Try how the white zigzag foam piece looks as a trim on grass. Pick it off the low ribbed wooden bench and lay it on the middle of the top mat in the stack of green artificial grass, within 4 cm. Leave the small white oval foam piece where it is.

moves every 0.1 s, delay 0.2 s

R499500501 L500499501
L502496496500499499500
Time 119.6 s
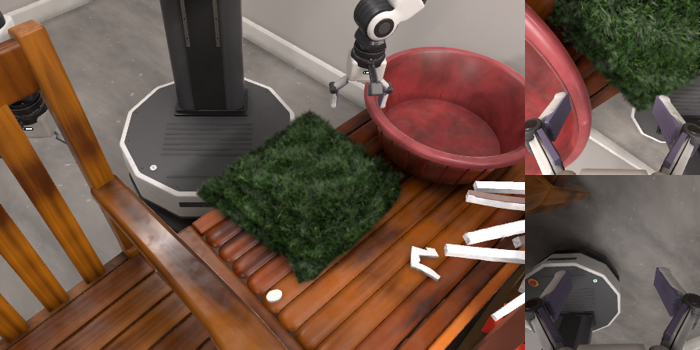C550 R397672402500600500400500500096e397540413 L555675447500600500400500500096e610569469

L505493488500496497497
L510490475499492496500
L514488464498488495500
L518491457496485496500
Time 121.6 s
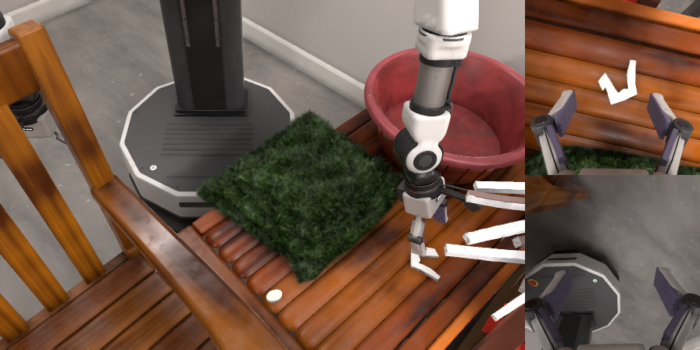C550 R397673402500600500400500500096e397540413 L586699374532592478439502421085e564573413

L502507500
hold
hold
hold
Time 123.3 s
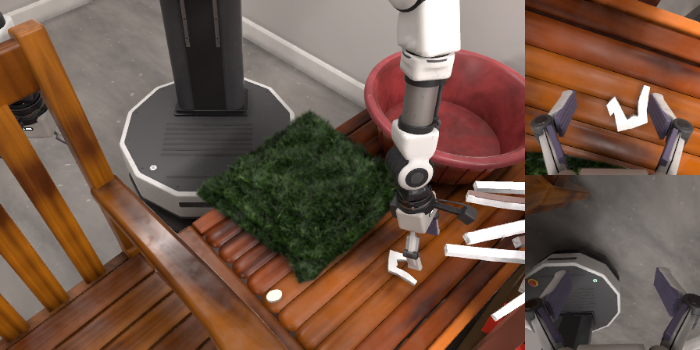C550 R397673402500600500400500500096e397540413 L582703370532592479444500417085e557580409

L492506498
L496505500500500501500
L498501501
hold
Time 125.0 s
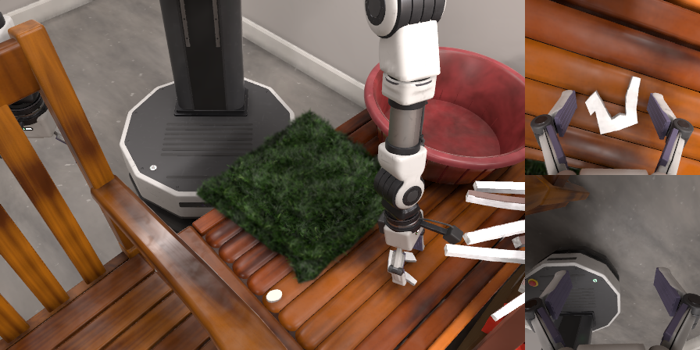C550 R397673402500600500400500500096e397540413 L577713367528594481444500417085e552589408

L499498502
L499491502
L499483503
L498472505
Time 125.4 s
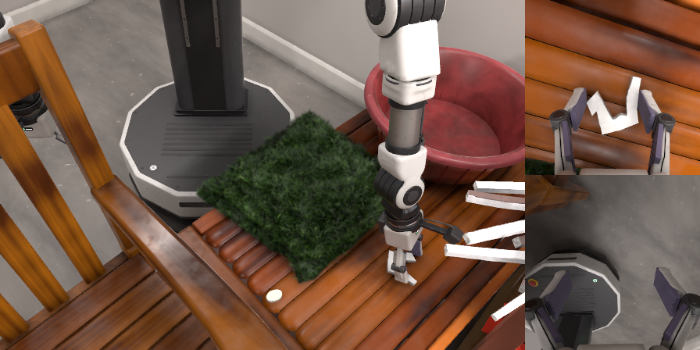C550 R397673402500600500400500500096e397540413 L577713367528594481444500417063e552589408

L495465506
L493463508
L493468509
L495480508
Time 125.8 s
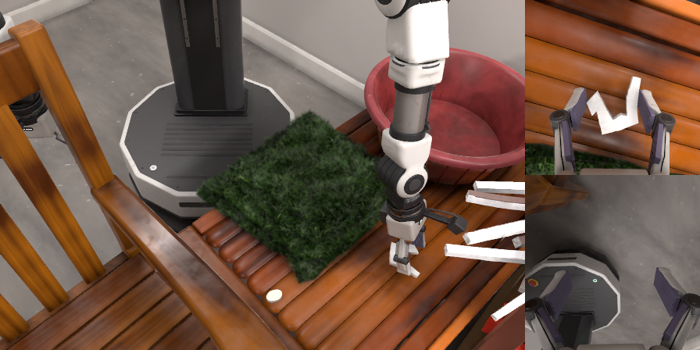C550 R397673402500600500400500500096e397540413 L576703368528594480444499417063e554579408

hold
R500499500 L499498503
hold
hold
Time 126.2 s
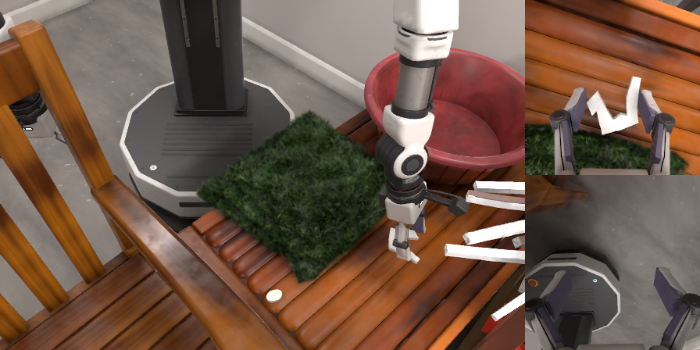C550 R397673403500600500400500500096e397540413 L574695370527594481444499417063e555571410

hold
L494495508
L487490517501501499500
L476486530502502499500
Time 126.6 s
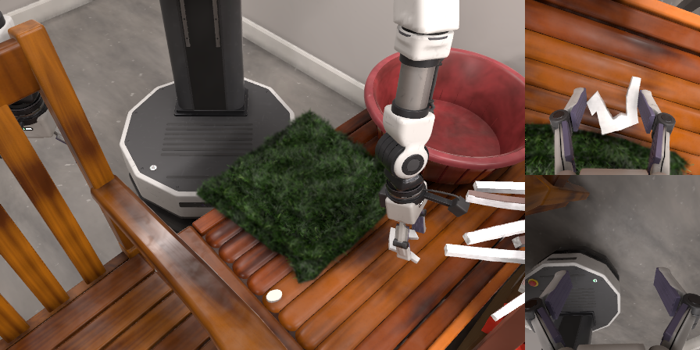C550 R397672402500600500400500500096e397540413 L574695370528594481444500417063e555570410

L469485539502503499500
L464487545502504500500
L461490548502505500500
L460493550501505500500
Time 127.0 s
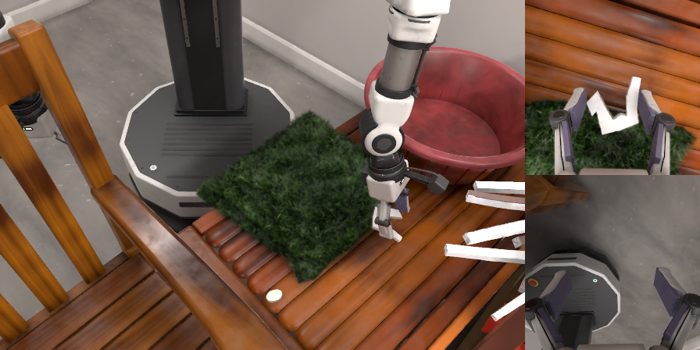C550 R397672402500600500400500500096e397540413 L565690381528594482441502419063e553563410

L460494550500504499500
L461497549500505499500
L461500549501506499500
L463504547501506500500
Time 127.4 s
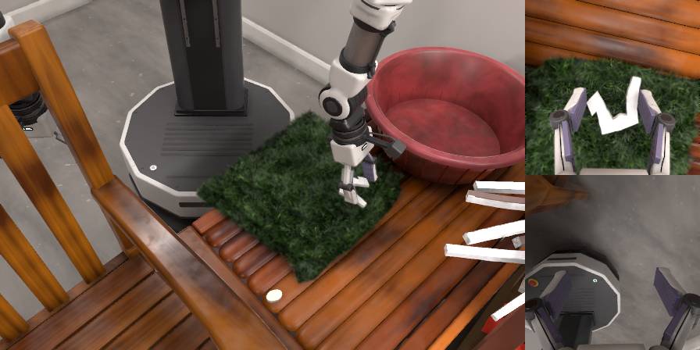C550 R397672402500600500400500500096e397540413 L550687400528594480436503423063e544558409

L466509542501506500500
L474515533500504501500
L482520523499502501500
L491519512498500502500
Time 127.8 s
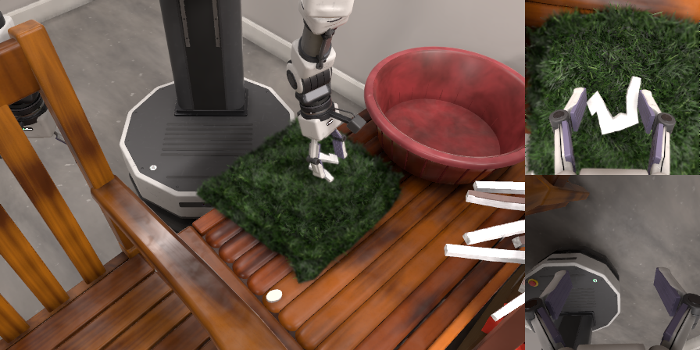C550 R397672402500600500400500500096e397540413 L536689417527594479430504428063e525562405

L496515505498499502500
L500508502
hold
hold
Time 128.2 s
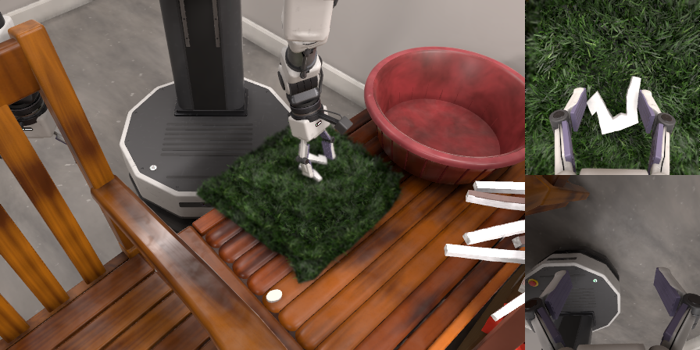C550 R397672402500600500400500500096e397540413 L533696421526594476431501428063e517572403

hold
hold
hold
L500500499
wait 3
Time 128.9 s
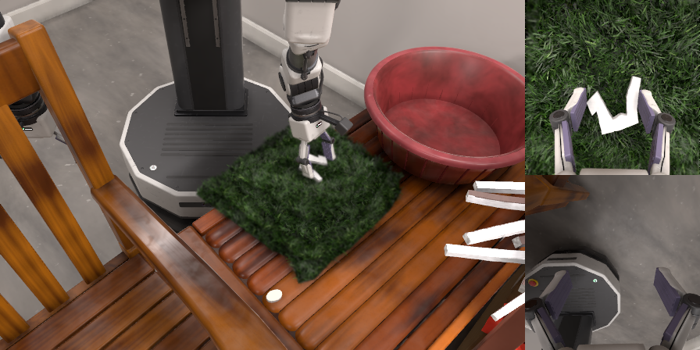C550 R397672402500600500400500500096e397540413 L533696421525594476431501428063e518573403

L500499501500500500518
hold
hold
hold
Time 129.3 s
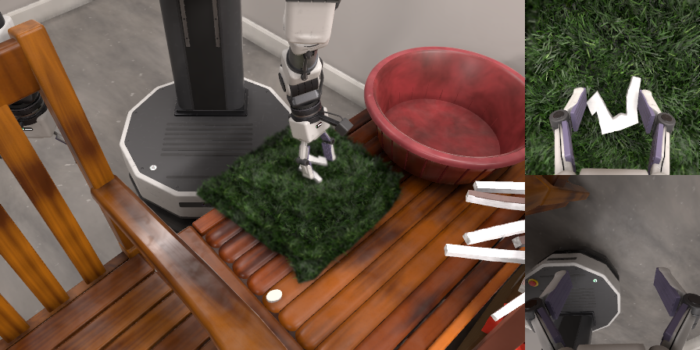C550 R397672402500600500400500500096e397540413 L533696421525594476431501428067e518573403

L499494500
L499485500
L499472498
L498459495
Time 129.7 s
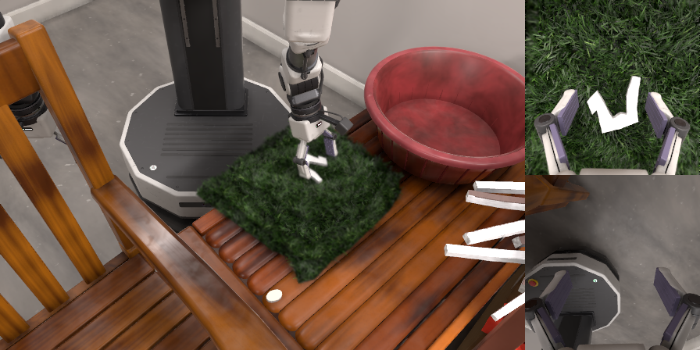C550 R397672402500600500400500500096e397540413 L533695421525594477431501428081e518573403

L496454491
L495456489
L496468491
L498483495
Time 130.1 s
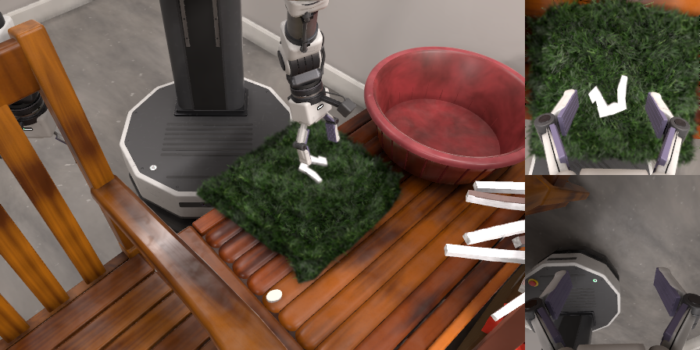C550 R397672402500600500400500500096e397540413 L532682419525594476431500428081e515557406

hold
hold
hold
hold
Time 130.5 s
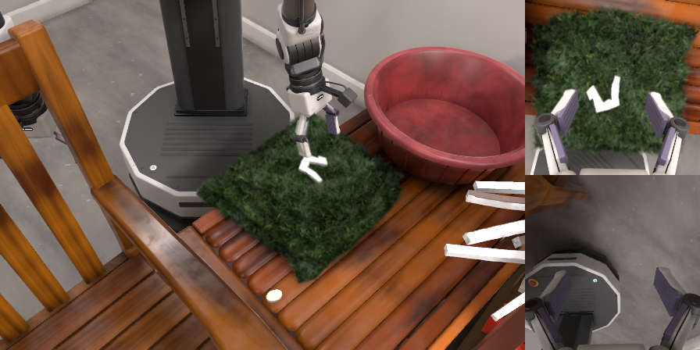C550 R397672402500600500400500500096e397540413 L531674416525594477431501428081e512547410

hold
hold
hold
hold
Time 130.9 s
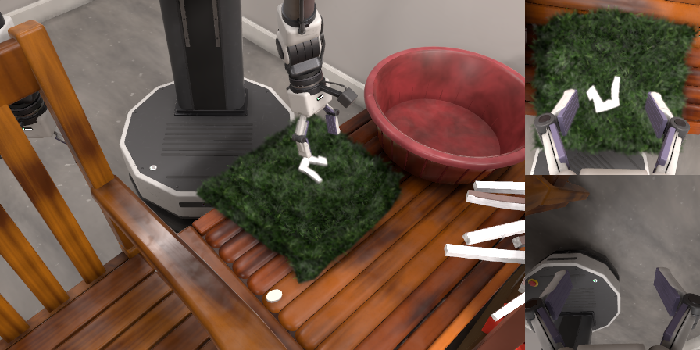C550 R397672402500600500400500500096e397540413 L531674416525594477431501428081e512547410

hold
hold
hold
hold
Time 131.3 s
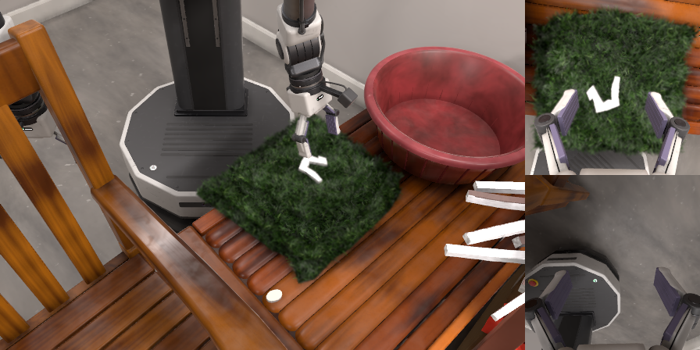C550 R397672402500600500400500500096e397540413 L531674416525594476431501428081e512547410

done
